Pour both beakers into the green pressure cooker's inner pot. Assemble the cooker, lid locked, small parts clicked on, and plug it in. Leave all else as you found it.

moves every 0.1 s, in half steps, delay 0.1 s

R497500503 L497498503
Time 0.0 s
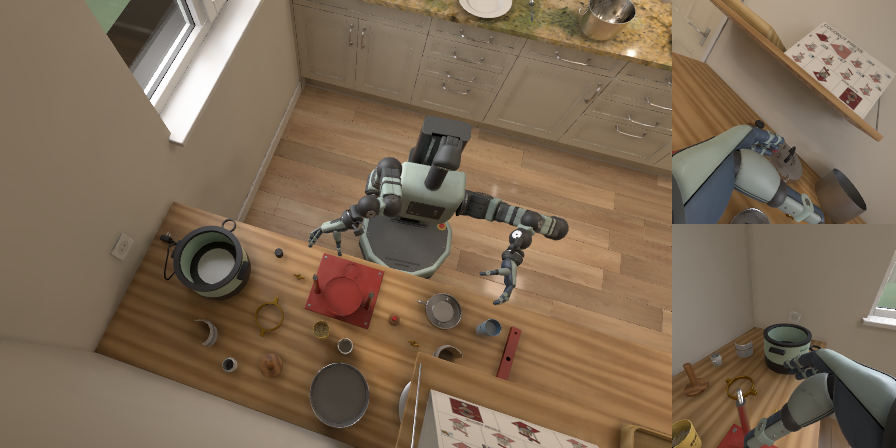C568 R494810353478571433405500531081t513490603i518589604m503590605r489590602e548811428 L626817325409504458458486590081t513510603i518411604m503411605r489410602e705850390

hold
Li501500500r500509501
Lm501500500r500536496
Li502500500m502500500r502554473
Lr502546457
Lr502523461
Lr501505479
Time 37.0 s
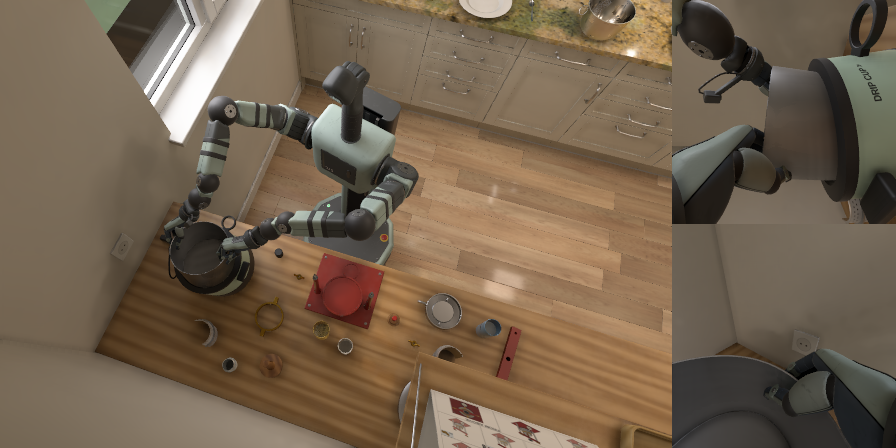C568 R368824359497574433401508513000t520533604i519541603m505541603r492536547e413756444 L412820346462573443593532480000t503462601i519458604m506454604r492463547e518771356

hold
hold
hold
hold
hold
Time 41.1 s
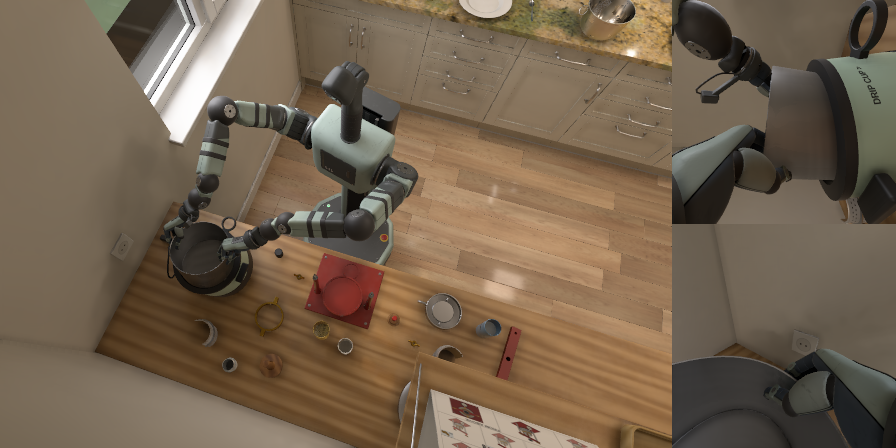C568 R367824359497574433401508513000t520533604i519541603m505542603r492536547e413756444 L412821346463573443593532480000t503462601i519458604m506454604r492463547e517771356

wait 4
R493520486
R495520493500500497500 L495530493498502496500
R500522500496500499500 L502534501495502496500
R502524507494500501500 L504536508494502498500
R502526510492500501500 L503536513493502499500
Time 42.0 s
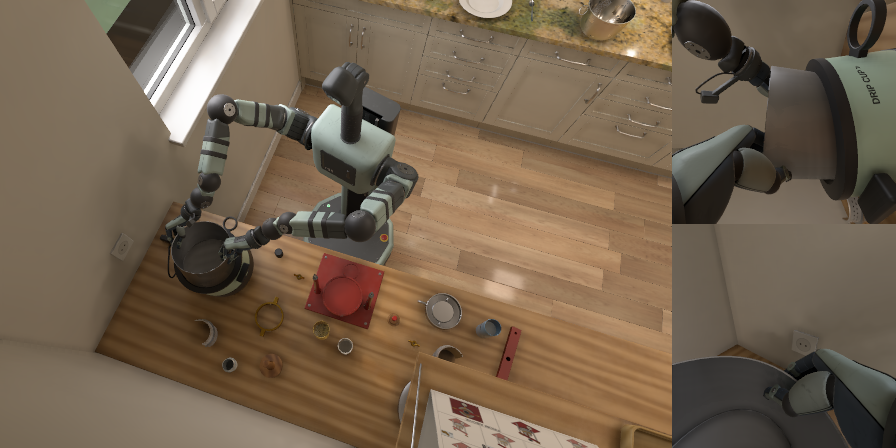C568 R369824360496572431401506512000t520533604i519541603m505541603r492536547e412756445 L413822347461571441592533479000t503462601i520458604m506454604r492463547e518771356

R500528513492502501500 L501538514491502498500
R498528512492500501500 L500538516491502498500
R498528512493500499500 L500538513491502498500
R496528507493500499500 L498538509494502498500
R493526499 L494534501
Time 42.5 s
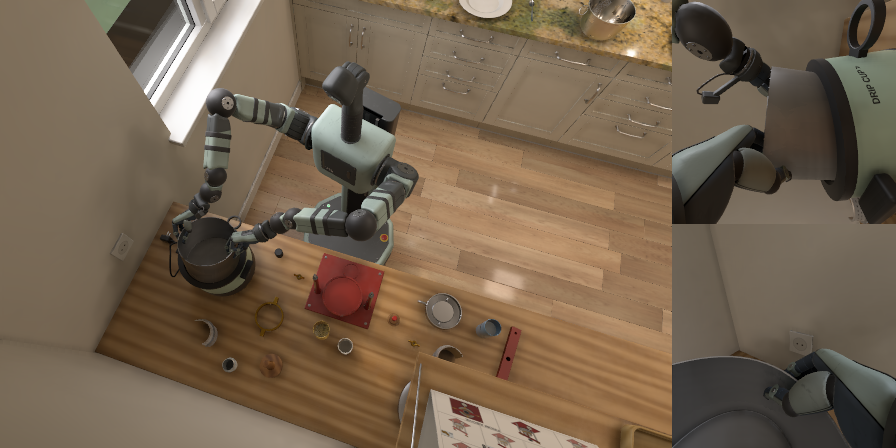C568 R372825365493566425401503512000t520533604i519541603m505541603r492536547e411755451 L417824352458563435590535476000t503462601i519458604m506454604r492463547e519770356

L491532492
Ri495478485m498478482
hold
hold
hold
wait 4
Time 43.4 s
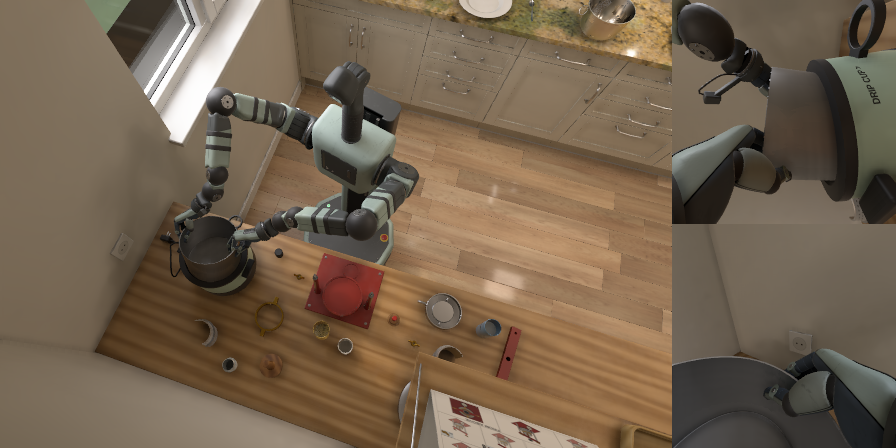C568 R373826366493564424401502512000t520533604i519541603m505541603r492536547e410756452 L418824353457562434590536476000t503462601i519458604m506454604r492463547e518770356

hold
hold
R484522492
hold
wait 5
R487508494501500498500 L487508494501500498500
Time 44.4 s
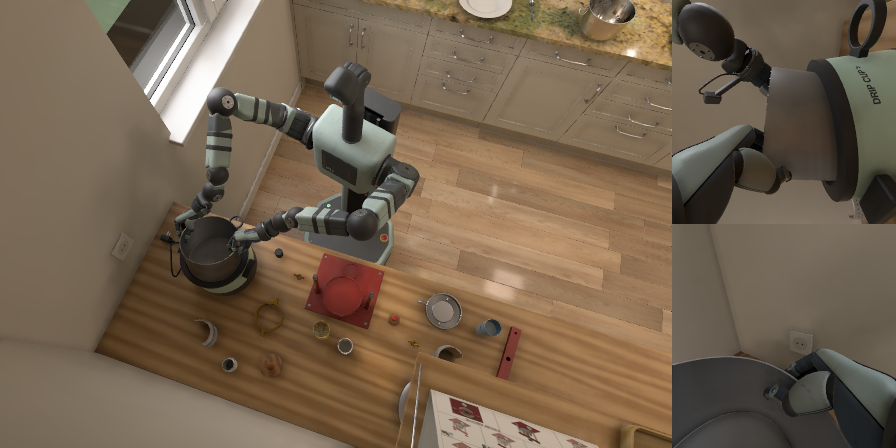C568 R373825366493564424401502511000t520533604i519541603m505541603r492536547e410756452 L418823353457562434590536476000t503462601i519458604m506454604r492463547e519770356

hold
hold
hold
hold
hold
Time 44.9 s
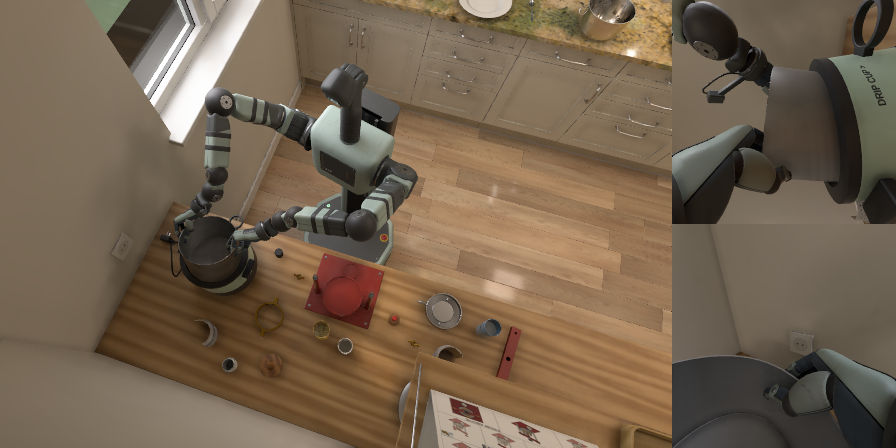C568 R373826365493565424401502511000t520533604i519541603m505541603r492536547e410755453 L418822353457562434590537476000t503462601i519459604m506454604r492463548e519769356

hold
hold
R491504498500500500500t504548456i495479485 L491504498500500500500
Rm498479483 Lt520458460
Rt504547455 Lt520459460m497522484
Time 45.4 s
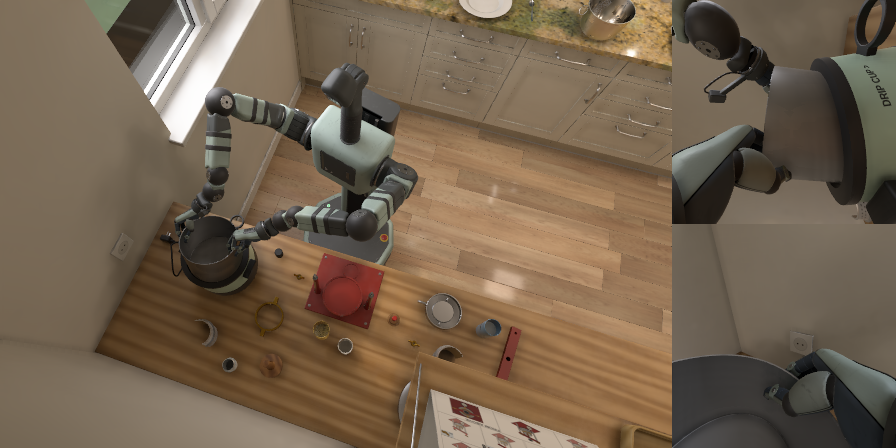C568 R373826366492565424401501511000t520533604i519541603m505541603r492536547e410755453 L418822353457561434589538477000t503462601i519459604m506454604r492463548e520768356

Lt519458460m497523483
Lt519459460m497522484
Lt519459461m497522483
R493504496t502542466i496483489m498483487 Lt516463471i494520488m498518488
Rt500517491i498495497m499493496 Lt506484492i498508496m499507496
Rt500497499i500503500m500501500 Lt500502499i500499500m500499501
Lm501498501
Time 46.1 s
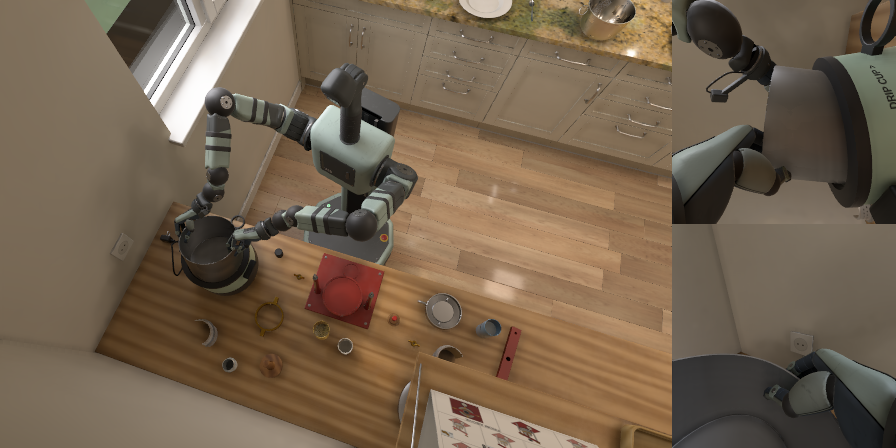C568 R373826365492565424401501511000t520532604i518542603m503540603r492536547e411755453 L418821353457561434589538477000t502463601i520459604m506454604r492463547e520768356

Rt501498499i501504501 Lt501501499i500498500m500497501
Rm501502501 Li500498500
Rt500499500i500503501m500504500 Lt501502500i500497500m500497499r500500501
R509494508500500500500t497495501i501508501m500509501r500499504 Lt505508503i500492501m500493500r500501504
Rt495492502i501512502m500513502 L509494505500500500500t507512504i500488501m500490501r500502505
